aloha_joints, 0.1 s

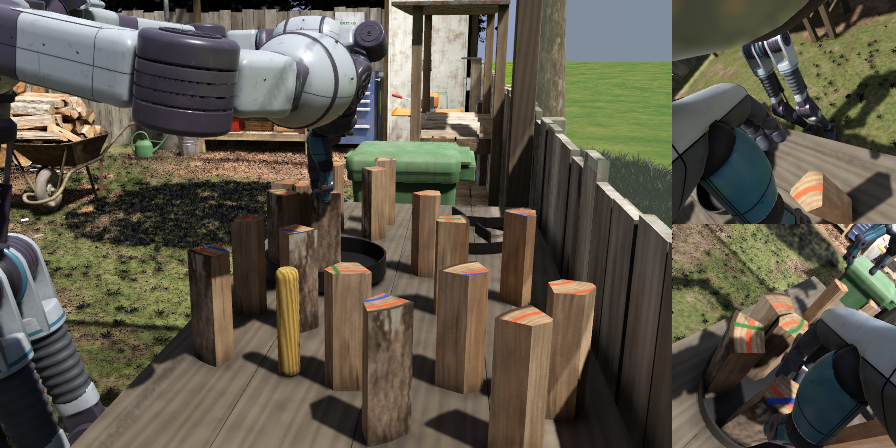R joints 88 37 -87 106 100 -57 -35, 569 39 1057, 1 -1 -100, -13 99 -1, 42, tips 22 25 153, 30 87 154, 5 87 154. L joints 87 62 -76 76 114 -114 -122, 597 503 1116, 1 0 -100, 79 61 0, 91, tips 22 -2 153, 30 -113 154, 6 -114 154. Torso joints 559. Base. Camera 563 -1286 1344, 2 97 -26, 100 -2 -1
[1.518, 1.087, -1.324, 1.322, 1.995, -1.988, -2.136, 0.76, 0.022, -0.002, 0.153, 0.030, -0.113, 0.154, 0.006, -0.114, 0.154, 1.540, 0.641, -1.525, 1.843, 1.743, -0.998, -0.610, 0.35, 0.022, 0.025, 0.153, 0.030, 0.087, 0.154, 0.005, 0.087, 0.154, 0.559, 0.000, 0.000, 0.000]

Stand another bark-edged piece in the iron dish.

[1.518, 1.088, -1.324, 1.323, 1.995, -1.988, -2.136, 0.77, 0.022, -0.002, 0.153, 0.030, -0.113, 0.154, 0.006, -0.114, 0.154, 1.541, 0.640, -1.545, 1.840, 1.741, -0.981, -0.616, 0.23, 0.025, 0.060, 0.143, 0.030, 0.064, 0.148, 0.006, 0.075, 0.150, 0.560, 0.000, 0.000, 0.000]
